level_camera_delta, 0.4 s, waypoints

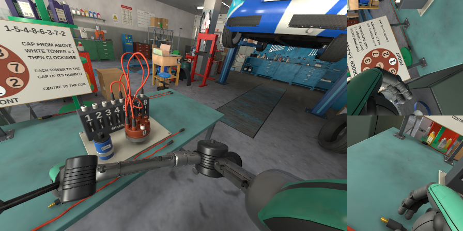R -275 403 163, -24 96 -11, -69 -9 72, 24, tips 15 27 124, 24 66 125, 6 66 125, -10 40 66, -22 39 60. L -504 90 52, -77 64 -3, -17 -25 -95, 24, tips 15 -27 124, 24 -66 125, 7 -66 125, -10 -40 66, -21 -39 60. Base. Head -30 22. Camera 1234, 6 54 84, 99 -11 0

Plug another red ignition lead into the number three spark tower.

R499515498500500500499t500500500i499500500m500501500r500500500l500500500 L501500500500500500499t500500500r500500500l500500500 E501500
